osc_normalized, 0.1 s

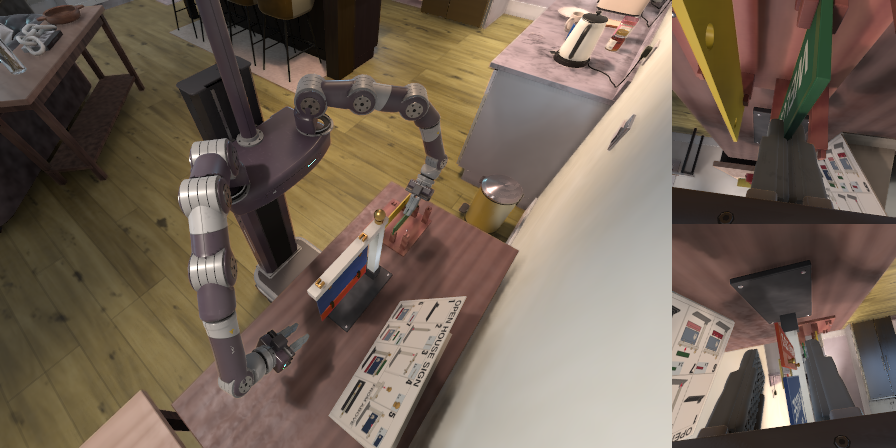R 435 -324 159, 3 83 -55, -100 4 2, 36. L 430 300 118, 2 -70 -72, 100 1 2, 4. Base. Camera 698 -434 1071, -39 43 -81, 77 64 -2

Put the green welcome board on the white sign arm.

[0.000, 0.000, 0.000, 0.000, 0.000, 0.000, 0.24, 0.002, 0.000, 0.014, 0.000, 0.000, 0.000, 1.00, 0.000, 0.000, 0.000]
